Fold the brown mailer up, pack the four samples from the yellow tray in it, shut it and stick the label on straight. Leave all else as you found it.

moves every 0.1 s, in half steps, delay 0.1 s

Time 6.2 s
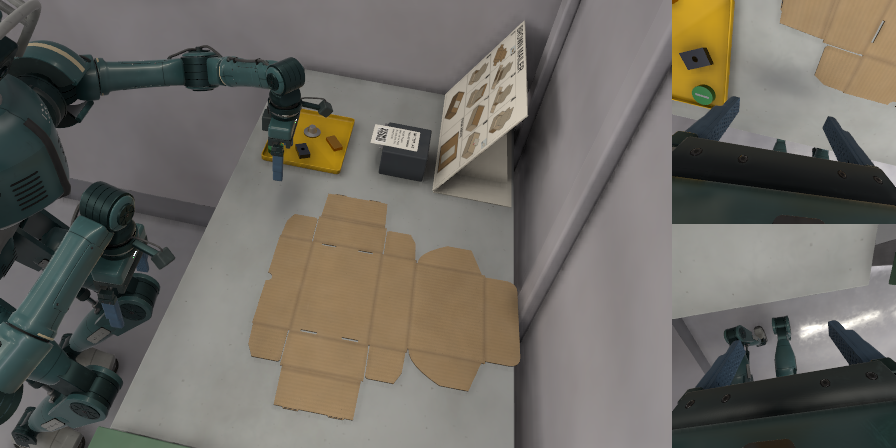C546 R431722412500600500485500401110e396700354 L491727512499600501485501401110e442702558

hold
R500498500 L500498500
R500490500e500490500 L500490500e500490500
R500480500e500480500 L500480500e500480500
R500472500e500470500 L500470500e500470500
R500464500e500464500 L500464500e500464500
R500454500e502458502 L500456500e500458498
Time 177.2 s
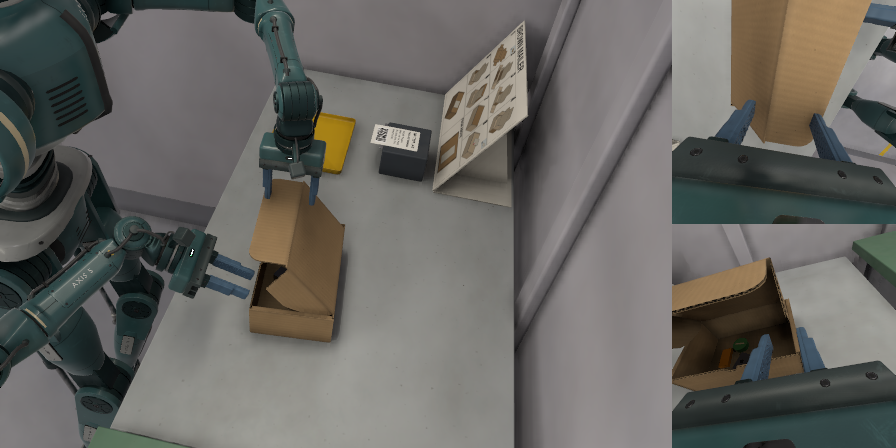C546 R480724424592538488487500401041e387705369 L497704460498600500401498513072e476641531

R513522538500500500507
R515524538
R515522536500500502500
R509512522
R502504508
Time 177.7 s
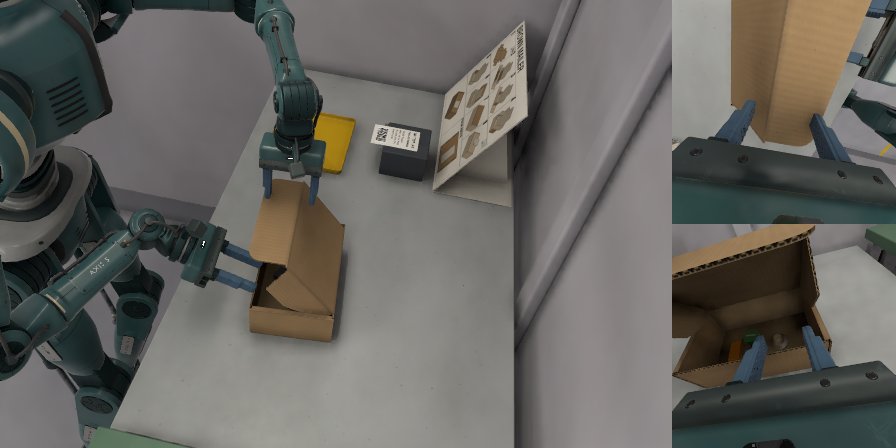C546 R484729433591539488487500401048e390709378 L497704460498600500401498513072e476641531

hold
hold
R502512498500498500500e506496490
R504524496500496500500 L500502500500500500504
R504524498 L502512500500498500500
R500518500 L502524500500496498500
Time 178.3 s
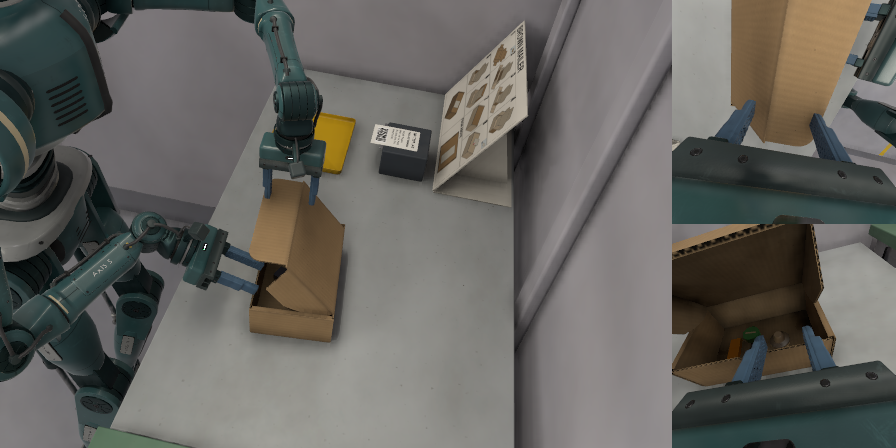C546 R484733433592539489489499401048e391709377 L497704460498600500401498513072e476642531

R498514500 L502538500500496496500
R498514500 L502548498500498492503
L504554498498500488496
L508554498498500482489
L506546498497500468500
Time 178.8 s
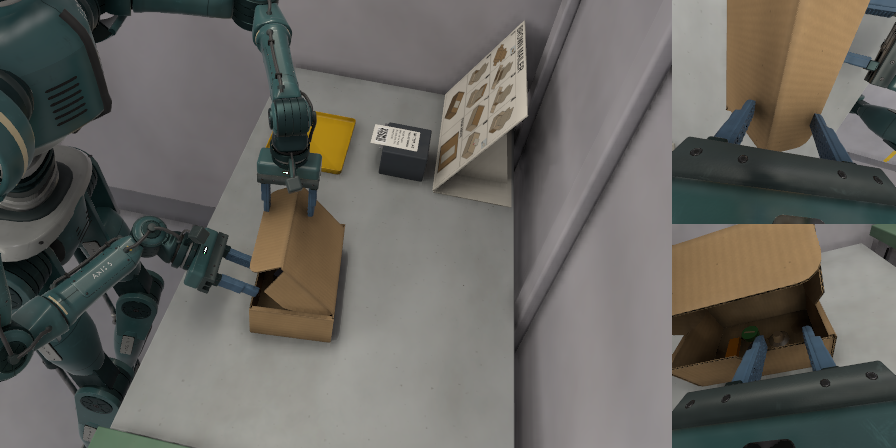C546 R484733433592537489489499401048e390709377 L497715460505600500401505511070e476647531

L500540500495500456493e496506516
L498536500493500452500
L498534500493500454500
L496532500495500462500
L494534500495500470500
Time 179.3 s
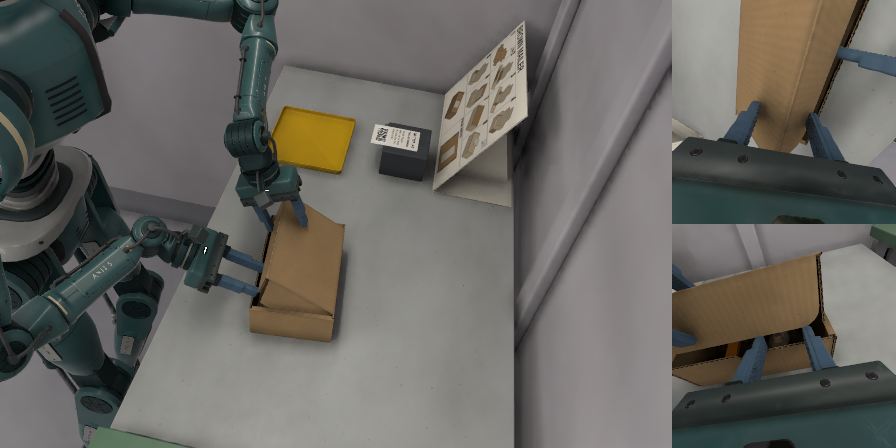C546 R484733433592537489489499401048e390709377 L497724460543590495411544510062e475651533

L492536502497500478500
L496522500498500488500
L494512502502500516500
R498512500 L492504502505500544514
R494504500 L486504502507500554500
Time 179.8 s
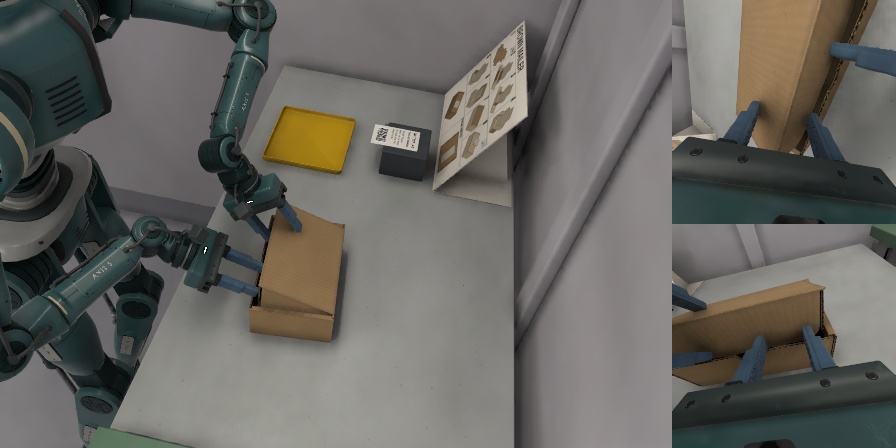C546 R484733433592537489489499401048e390709377 L495729460548588495413548510061e474653533

R486492500 L480508503505500552526e504486496
R472480503 L478510501503500540500
R460472505 L478516501503500528517
R470482505 L480524503503502520500
R490494500 L484530502500500514500
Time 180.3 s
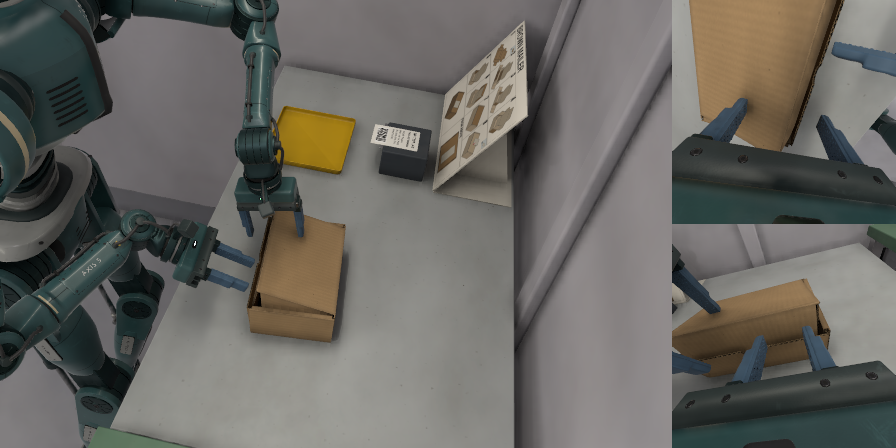C546 R477729434591539490489500401048e386708376 L490731461514599499402514511097e475653532

L488534500500500508500
L494532500
L496520500
hold
hold
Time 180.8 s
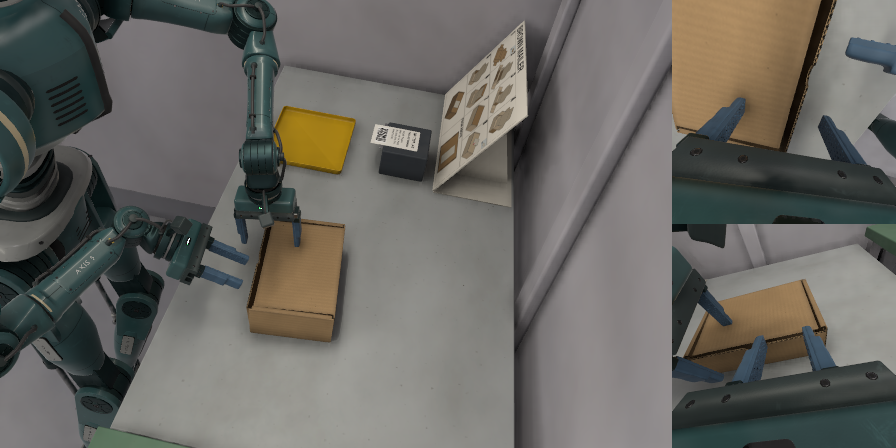C546 R477728433592539489489500401048e386708376 L488736461510599499401510511097e474656531

L496508500
hold
L496498502
L496480506
L500460508
L502448510
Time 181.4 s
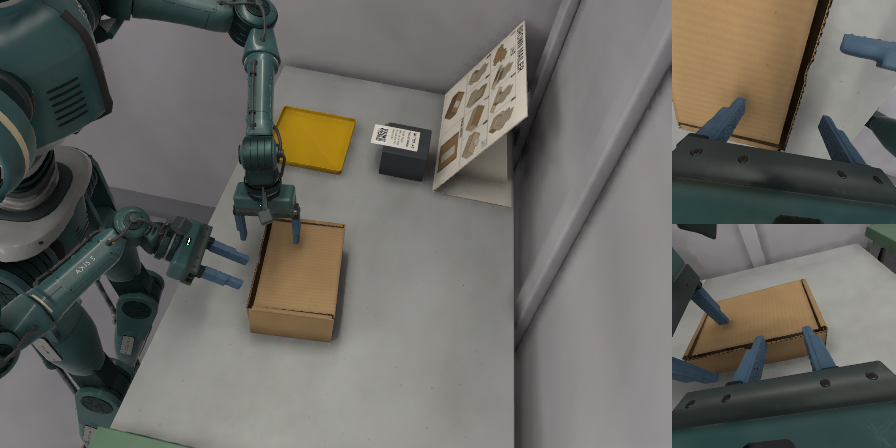C546 R477728433591539489489500401048e386708376 L488732462509600499401509511097e474654533

L502448510
L500454508e502470514
L500466506e502474510
L500486504
L500498502
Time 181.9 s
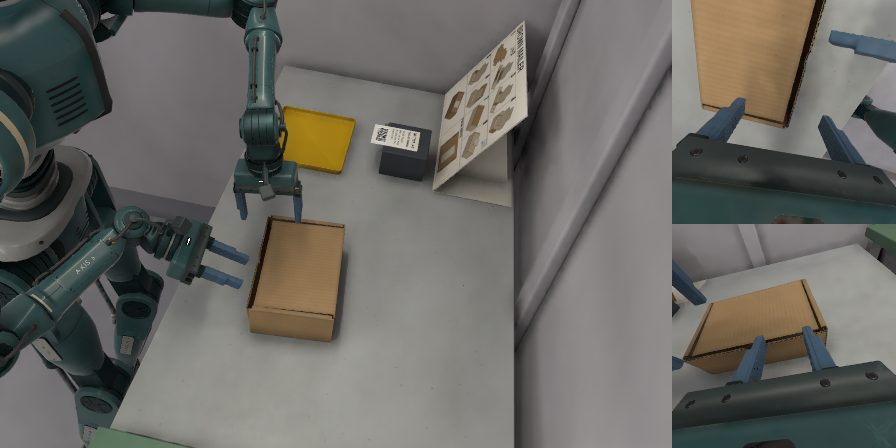C546 R477728433591539489489500401048e386708376 L488722464509600499401509511097e475647536

hold
hold
L513500522498502486495
L525500547495502472490
L538500575493502466500
L548500595493504466495
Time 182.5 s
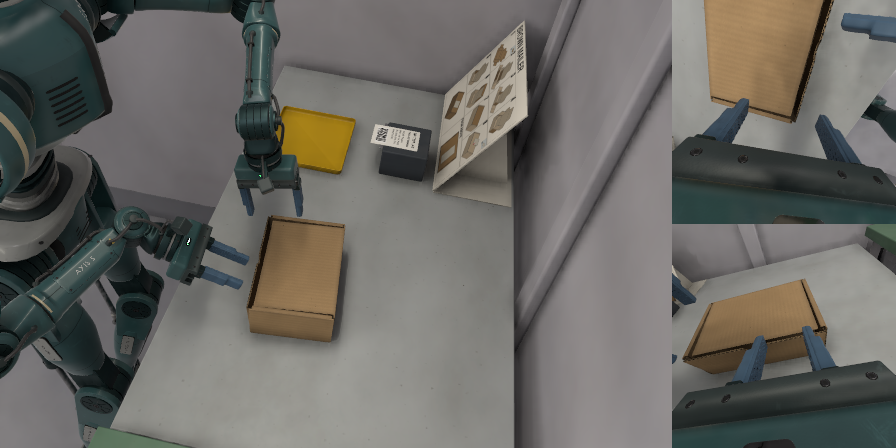C546 R477728433591539490489500401048e386708376 L492722471523597497403523512087e471646547

L555500603495504468500
L557500605495502470496e446492591
L555502603495502470500e442492583
L557502605495502468495
L557502605495504468500
